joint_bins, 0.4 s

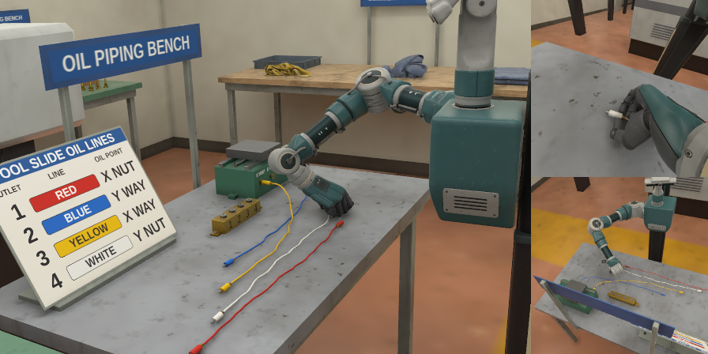R joints 99 35 -125 91 -66 103 62, 426 -240 -4, -2 -47 -88, -100 5 0, 4, tips 19 33 106, 18 61 107, 6 43 74, -10 41 66, -21 39 60. Torso joints 587. Base. Camera -113 1278 619, 42 -85 -31, -90 -43 -5

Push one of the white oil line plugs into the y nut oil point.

128 128 128 128 128 128 128 7 128 127 128 128 126 127 128 128 128 128 128 128 128 128 128 128 128 128 128
